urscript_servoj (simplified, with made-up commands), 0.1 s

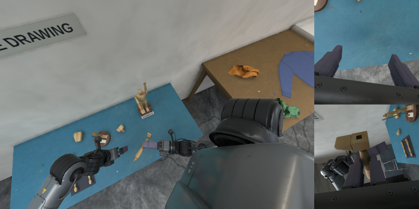R joints -46 28 -38 130 17 12 -91, 265 -48 299, 88 48 -4, -8 7 -99, 17. L joints 74 35 -95 113 -66 -15 -60, 388 67 236, 1 -26 -97, -67 -72 18, 94. Torso joints 461. Base. Camera 193 -50 912, 23 -34 -91, -83 -55 0
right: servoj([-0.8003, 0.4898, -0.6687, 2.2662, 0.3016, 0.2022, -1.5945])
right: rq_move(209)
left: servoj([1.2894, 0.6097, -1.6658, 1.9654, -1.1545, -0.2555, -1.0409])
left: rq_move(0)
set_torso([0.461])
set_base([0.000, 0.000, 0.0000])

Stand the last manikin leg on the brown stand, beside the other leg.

right: servoj([-0.8016, 0.4887, -0.6700, 2.2658, 0.3025, 0.2037, -1.5961])
right: rq_move(254)
left: servoj([1.2888, 0.6113, -1.6662, 1.9685, -1.1539, -0.2577, -1.0397])
set_base([0.018, -0.019, -0.1020])
